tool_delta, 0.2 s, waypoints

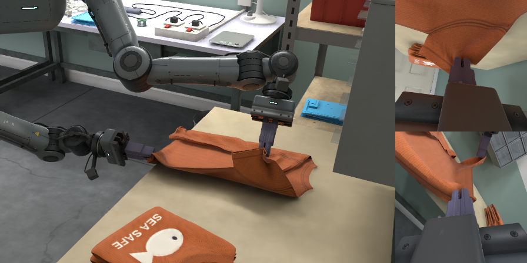R -101 590 967, 95 -2 -30, -13 -93 -34, 3. L 172 501 853, -22 71 -66, 95 0 -32, 2. Base. Camera 1366, 2 47 88, 100 -4 0

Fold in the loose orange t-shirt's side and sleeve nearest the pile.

R503501500500501485502 L507500487493491494498 B500500500
